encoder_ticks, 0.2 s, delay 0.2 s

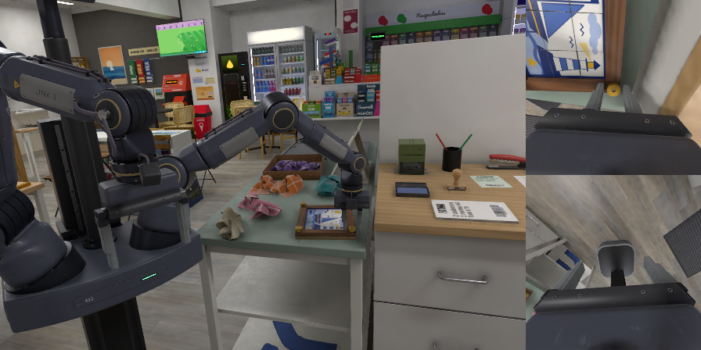R joints -47 35 -18 83 -7 74 34, 445 5 306, 0 0 -100, 0 -100 0, 110. L joints 53 48 -31 65 20 54 50, 253 716 44, 0 -1 -100, 76 65 0, 34. Torso joints 558. Base. Camera 1002 -149 576, -79 55 -28, 59 81 -8
1518,2449,1845,2991,1966,2888,2430,110,2652,2591,1695,2783,2277,2661,2616,34,558,0,0,2048

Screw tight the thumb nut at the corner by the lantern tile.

1518,2449,1845,2991,1966,2888,2430,110,2651,2593,1695,2780,2277,2663,2620,13,558,0,0,2048
